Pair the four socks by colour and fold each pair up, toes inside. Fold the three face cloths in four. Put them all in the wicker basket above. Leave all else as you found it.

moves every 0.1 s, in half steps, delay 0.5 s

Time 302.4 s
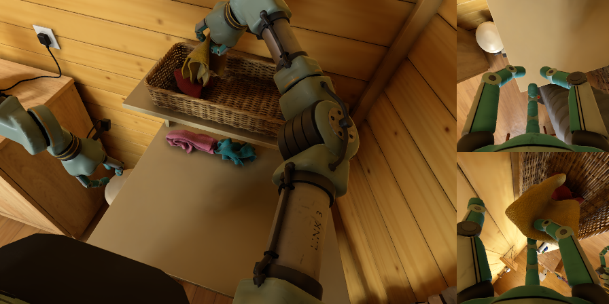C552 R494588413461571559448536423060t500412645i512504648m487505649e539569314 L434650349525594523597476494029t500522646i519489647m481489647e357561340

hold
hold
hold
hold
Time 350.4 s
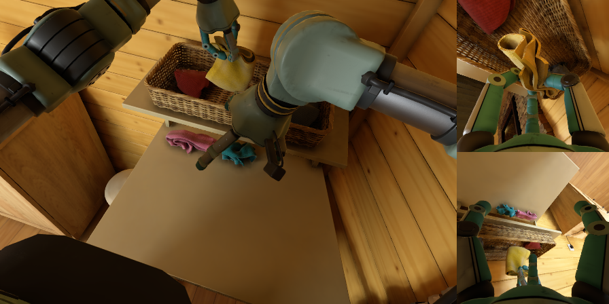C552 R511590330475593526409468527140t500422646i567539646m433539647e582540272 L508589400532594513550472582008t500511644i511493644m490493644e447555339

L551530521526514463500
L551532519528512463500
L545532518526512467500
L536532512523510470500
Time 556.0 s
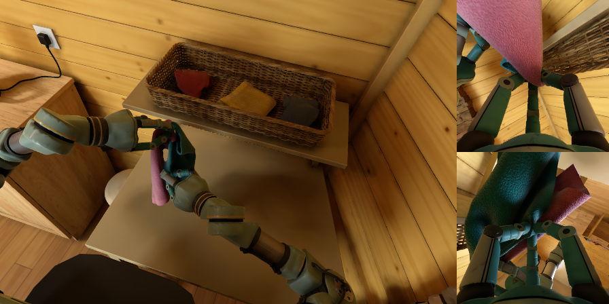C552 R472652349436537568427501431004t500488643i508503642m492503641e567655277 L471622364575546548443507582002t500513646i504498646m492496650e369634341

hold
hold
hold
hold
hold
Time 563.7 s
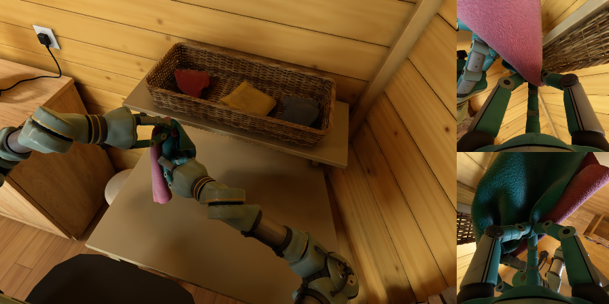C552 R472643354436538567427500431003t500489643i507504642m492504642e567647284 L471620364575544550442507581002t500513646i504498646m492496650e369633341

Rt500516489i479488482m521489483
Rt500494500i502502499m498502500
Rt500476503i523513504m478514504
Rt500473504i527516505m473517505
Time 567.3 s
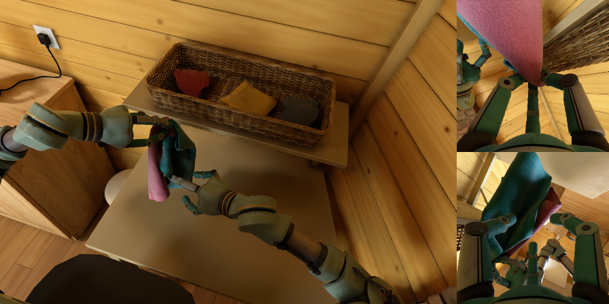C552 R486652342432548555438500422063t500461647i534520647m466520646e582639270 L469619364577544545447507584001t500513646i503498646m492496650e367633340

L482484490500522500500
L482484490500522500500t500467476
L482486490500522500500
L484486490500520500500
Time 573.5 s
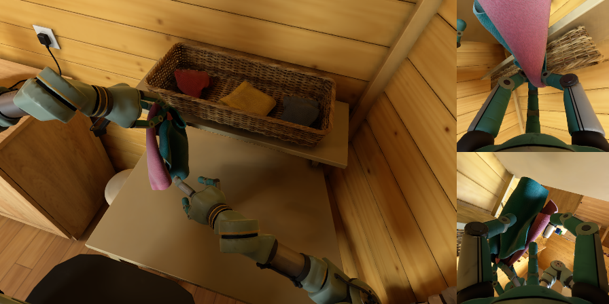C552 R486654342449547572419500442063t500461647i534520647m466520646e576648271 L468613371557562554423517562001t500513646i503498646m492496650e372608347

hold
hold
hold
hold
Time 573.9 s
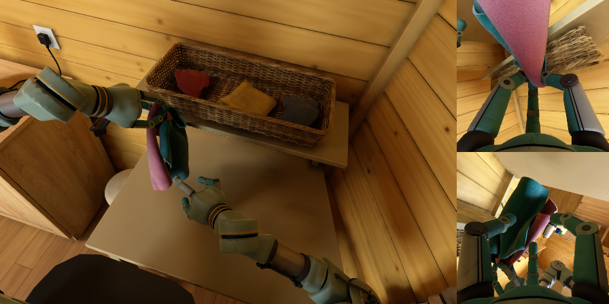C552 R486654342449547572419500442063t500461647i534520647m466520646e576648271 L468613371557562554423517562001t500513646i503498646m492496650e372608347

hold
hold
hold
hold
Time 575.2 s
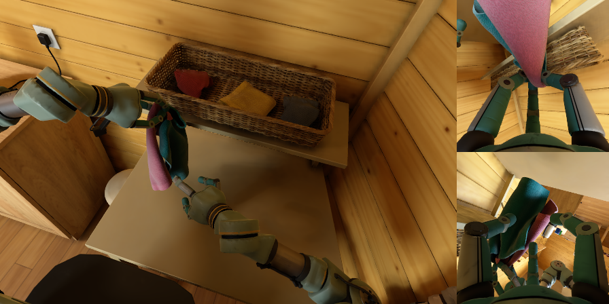C552 R486654342449547572419500442064t500460647i535520647m465520646e576648271 L468613371557562554423517561001t500513646i503498646m492496650e372607347

R492502500 L501496496477470493500
R490502500500506500500 L501496496475468495500
R492502500500506500500 L501496496475468495500
R492502500500506500500 L500496498473466494500
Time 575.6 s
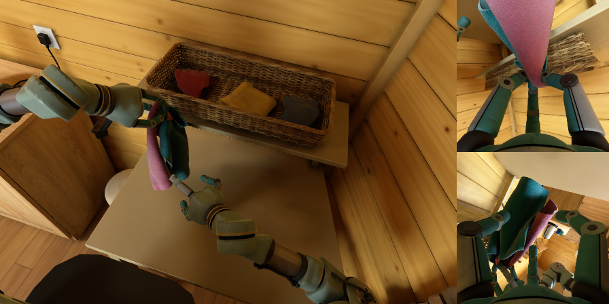C552 R485654342450548572418500443083t500450647i543525647m458525646e575649272 L468613371553565555418523553001t500513646i503498646m492496650e374606347

R492502500500506500500 L501496496475468495500
R490500500500506500500 L500496498475470495500
R492500500 L499496496478472495500
R492500500502504500500 L498496498480474496500
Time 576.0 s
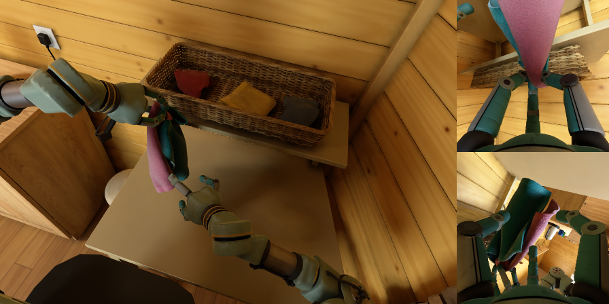C552 R484655343452548574416500446083t500450647i543525647m457525646e573651273 L468613371546570554412532535001t500513646i503498646m492496650e377600348

R494500501502504500500 L498494498484478497500
L500496498486484497500
R497498497 L500496498491490496500
L498498498495494497500
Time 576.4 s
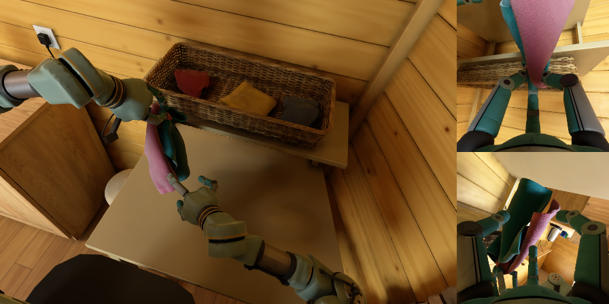C552 R483656343455548575414500449083t500450647i543525647m457525646e571653275 L468613371539577551409538513001t500513646i504499646m492496650e380593348

R498498498
hold
hold
L501496496
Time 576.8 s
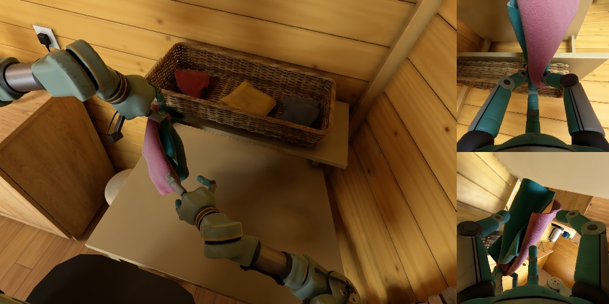C552 R482656344456547577413500451083t500450647i543525647m457525646e569654276 L468613371535581548409541499001t500513646i504499646m492496650e381589347

hold
hold
hold
hold
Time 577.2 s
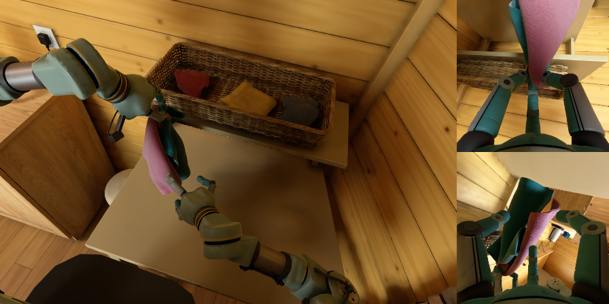C552 R482656344456547577413500451083t500450647i543525647m457525646e569654276 L467613371535581547409542496001t500513646i504499646m492496650e381589347

hold
hold
hold
hold
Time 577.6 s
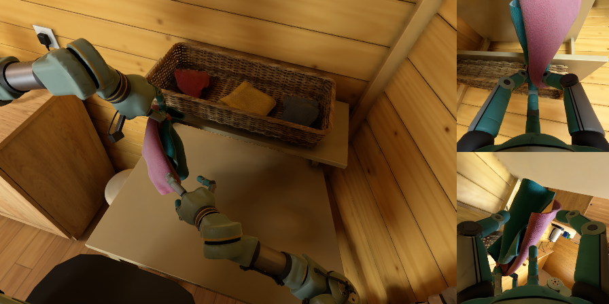C552 R482656344456547577413500451083t500450647i543525647m457525646e569654276 L468613371535581547409542497001t500513646i504499646m492496650e381588347

hold
hold
R498498498
hold
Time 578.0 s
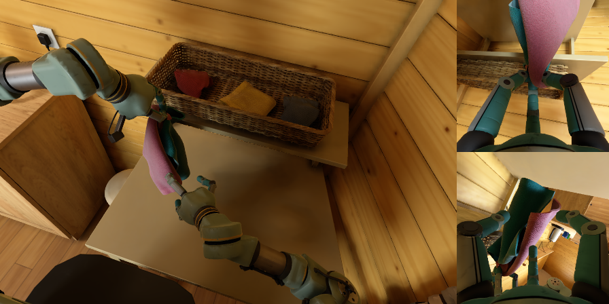C552 R482656344456547577413500451083t500450647i543525647m457525646e569654276 L468613371535581547409542497001t500513646i504499646m492496650e381588347

hold
hold
hold
hold
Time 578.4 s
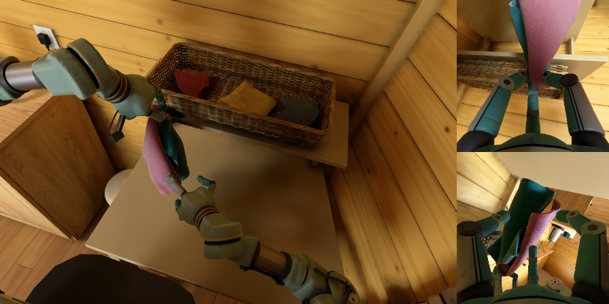C552 R482656344456547577413500451083t500450647i543525647m457525646e569654276 L468613371535581547409542497001t500513646i504499646m492496650e381588347

hold
hold
hold
hold
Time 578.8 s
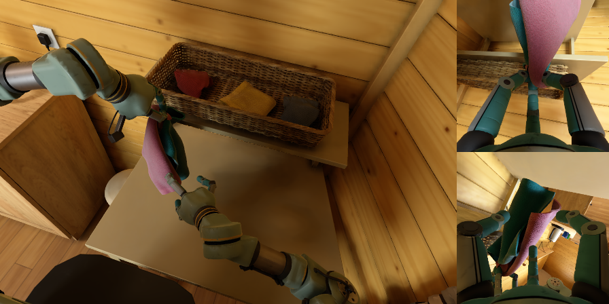C552 R482656344456547577413500451083t500450647i543525647m457525646e569654276 L468613371535581547409542497001t500513646i504499646m492496650e381588347

hold
hold
R490498498
R482500498
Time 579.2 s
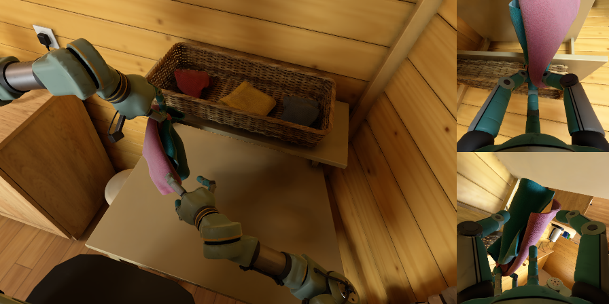C552 R482656344456547577413500451083t500450647i543525647m457525646e569654276 L468613371535581547409542497001t500513646i504499646m492496650e381588347

R470502498
R465504501
R466506505
R469508510
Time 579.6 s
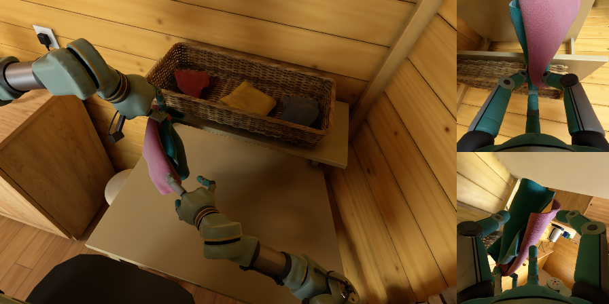C552 R482656344456547577413500451083t500450647i543525647m457525646e569654276 L468613371535581547409542497001t500513646i504499646m492496650e381588347

R475510519
R478510524
R483508529e477508513
R485506530
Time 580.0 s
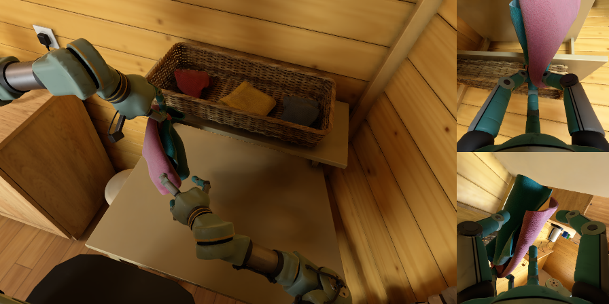C552 R478657344456547577413500451083t500450647i543525647m457525646e565656279 L468613371535581547409542497001t500513646i504499646m492496650e381588347

R490504527
R492502519
R496500509
hold
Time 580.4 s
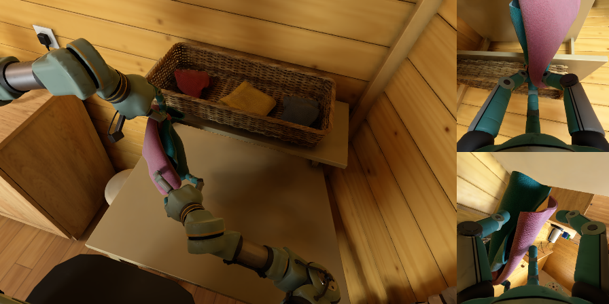C552 R474659347456547577413500451083t500450647i543525647m457525646e561658282 L468613371535581547409542497001t500513646i504499646m492496650e381588347

hold
R500498498
hold
hold
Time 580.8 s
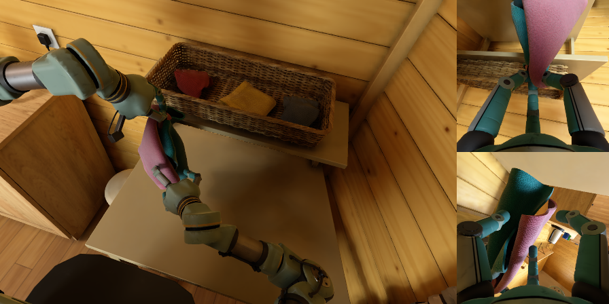C552 R472660352456547577413500451083t500450647i543525647m457525646e558659283 L468613371535581547409542497001t500513646i504499646m492496650e381588347

Rt500501500i499500500m501499500
Rt500505500i496498500m504497500
hold
Rt500505500i496497500m504497500
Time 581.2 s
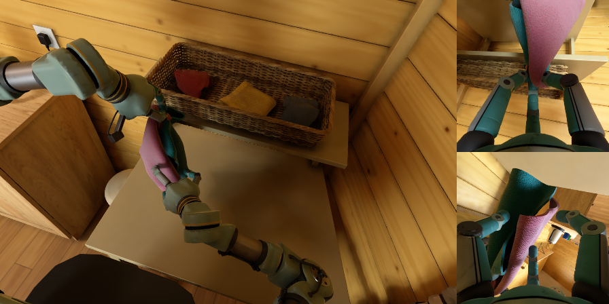C552 R472660352456547577413500451083t500450647i543525647m457525646e557659284 L468613371535581547409542497001t500513646i504499646m492496650e381588347

Rt500505500i496497500m504498500
Rt500505500i496497500m504498500
Rt500505500i496498500m504498500
Rt500505500i495498500m504498500
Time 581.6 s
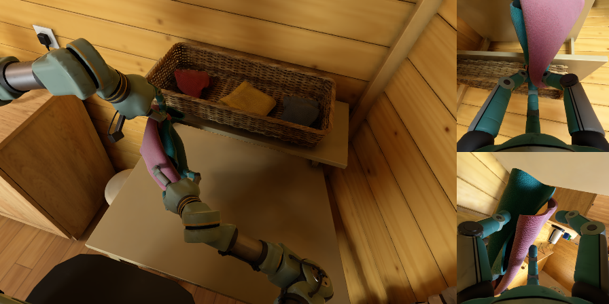C552 R472660352456547577413500451078t500453647i541524647m459523646e558659284 L468613371535581547409542497001t500513646i504499646m492496650e381588347

Rt500505500i495498500m504498500
Rt500506500i495497500m504498500
Rt500506500i496497500m504498500
Rt500506500i496497500m504498500
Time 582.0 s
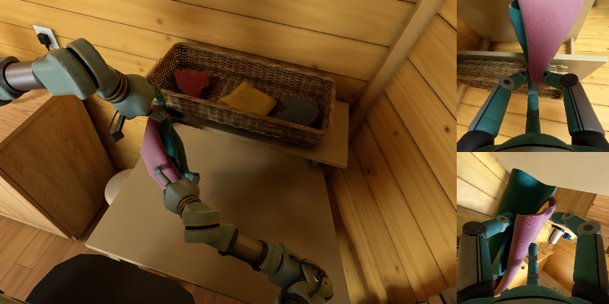C552 R472660352456547577413500451067t500459647i537521647m464521646e558659284 L468613371535581547409542497001t500513646i504499646m492496650e381588347

Rt500506500i495497500m504498500
Rt500506500i495497500m504498500
Rt500506500i495498500m504498500
Rt500506500i495497500m504497500
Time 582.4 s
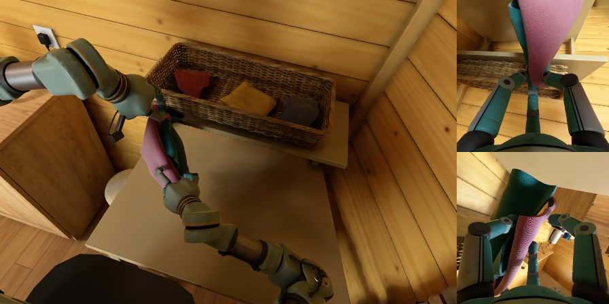C552 R472660352456547577413500451056t500466647i531518647m468519646e558659284 L468613371535581547409542497001t500513646i504499646m492496650e381588347

Rt500506500i495497500m504497500
Rt500506500i495497500m504497500
Rt500506500i495497500m504498500
Rt500506500i495497500m504498500
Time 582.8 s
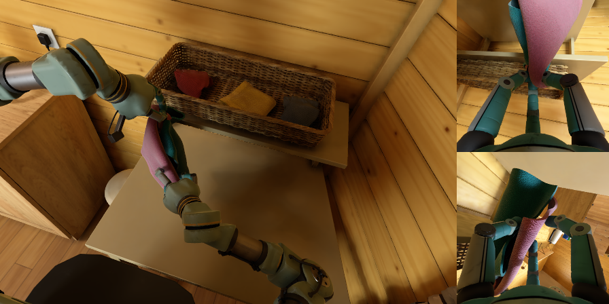C552 R472660352456547577413500451043t500473647i526515647m473516646e558659284 L468613371535581547409542497001t500513646i504499646m492496650e381588347

Rt500506500i495497500m504498500
Rt500506500i495497500m504498500
Rt500506500i495497500m504498500
Rt500506500i495497500m504497500
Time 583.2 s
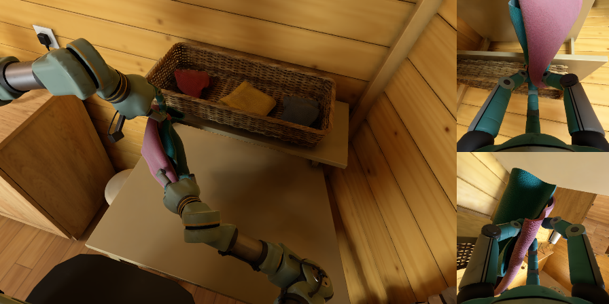C552 R472660352456547577413500451030t500481647i520512647m477513646e558659284 L468613371535581547409542497001t500513646i504499646m492496650e381588347

Rt500506499i495497499m504497500
Rt500506499i494496499m505497500
Rt500507499i494496499m505497500
Rt500502499i493495499m506496499
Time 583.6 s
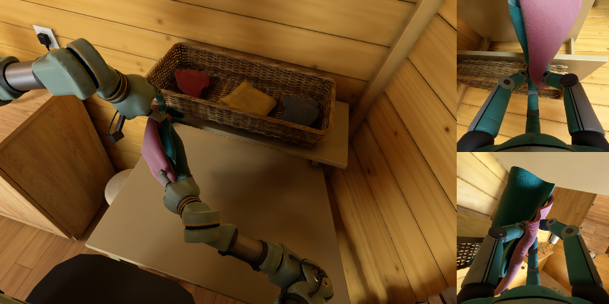C552 R472660352456547577413500451017t500488647i515508647m482511647e558659284 L468613371535581547409542497001t500513646i504499646m492496650e381588347

Ri497497498m507496499
Rm508495498
Rm506497498
Rt500518490i477487486m520489487
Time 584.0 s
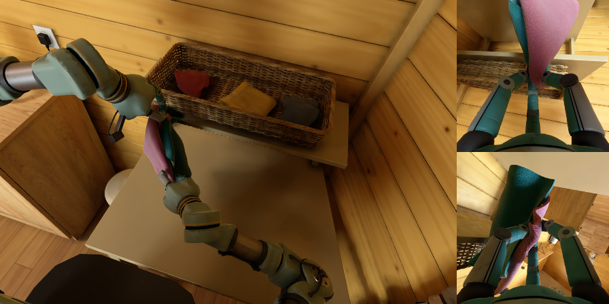C552 R472660352456547577413500451011t500492648i512508648m485509648e558659284 L468613371535581547409542497001t500513646i504499646m492496650e381588347

Rt500529480i464479470m534481471
Rt500536472i457475456m541476458
hold
Ri459475457
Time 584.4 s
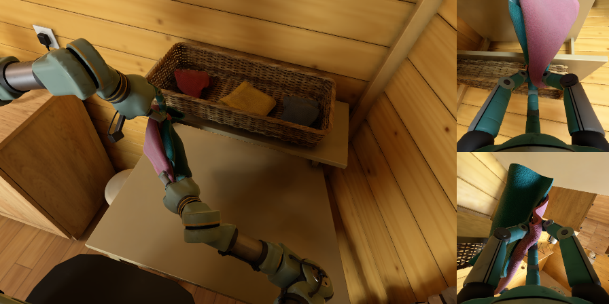C552 R472660352456547577413500451009t500491648i512507649m487507649e558659284 L468613371535581547409542497001t500513646i504499646m492496650e381588347

hold
hold
hold
hold
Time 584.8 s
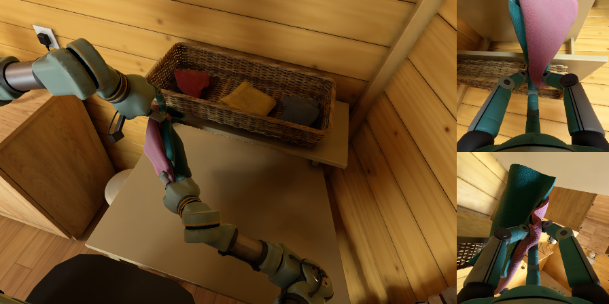C552 R472660352456547577413500451005t500493647i509507647m489507647e558659284 L468613371535581547409542497001t500513646i504499646m492496650e381588347

R503496497 L498498498
R506496493 L498502498
R513496488 L498506498
R520496484 L499510496
R527494481 L497514495
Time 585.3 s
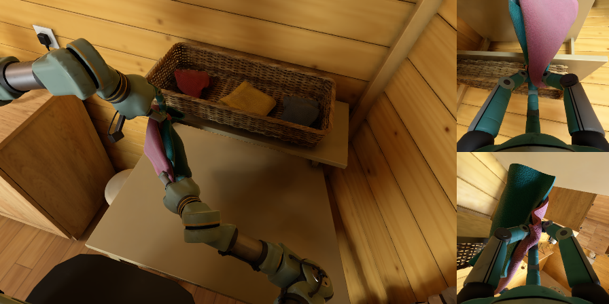C552 R472660352456547577413500451005t500494647i509507647m489507647e558659284 L468613371535581547409542497001t500513646i504499646m492496650e381588347

R533492479 L497518495
R538490475 L497522495
R541490472 L497526495
R543490470 L495528495
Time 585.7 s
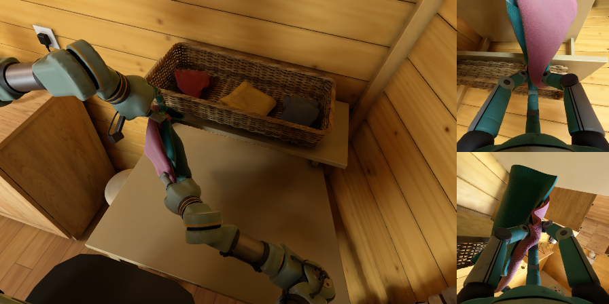C552 R473660351456547577413500451005t500494647i509507647m489507647e558659283 L467614371535581547409542497001t500513646i504499646m492496650e381589347

R546490469 L495530495e499532504
R546490469 L495530495
R543488470 L497532495
R541488472 L497532495
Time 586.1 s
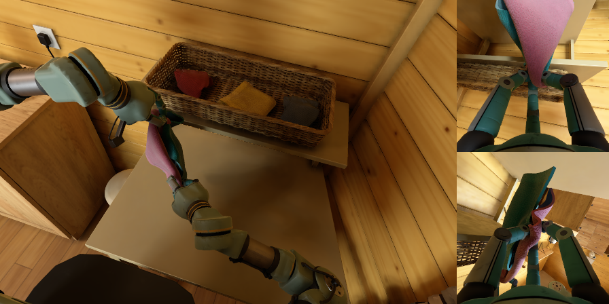C552 R479659348456547577413500451005t500494647i509507647m489507647e563658279 L467617371535581547409542497001t500513646i504499646m492496650e380591348

R538488475 L497532495
R534488477498500498500 L497534495
R531486478 L497534493500504500500
R529484480495500497500 L502540492502510500500
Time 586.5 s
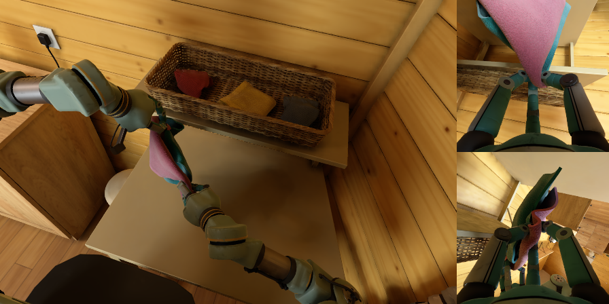C552 R486658343456547577413500451005t500494647i509507647m489507647e571655273 L466622370535581547409542497001t500513646i504499646m492496650e379595348

R529482482491500496500 L504544491502516498500
R528478484487500493500 L506550489504524499500
R530474484484500490500m539476460 L506554489505530497500
R529472482480500488500 L509558488507538497500
